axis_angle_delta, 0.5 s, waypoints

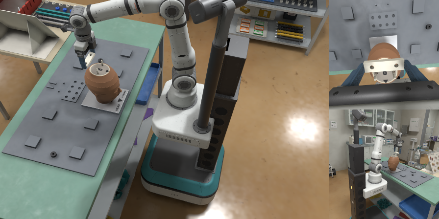R 486 111 283, 0 0 -100, 1 -100 0, 91. Base. Camera -98 1051 1293, 14 -59 -79, -96 -26 3

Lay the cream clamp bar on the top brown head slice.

position: -2.9 0.1 0.4; rotation: 0.00 1.00 -0.05 0.3; gripper: 8.2
base: 0.0 0.0 0.0
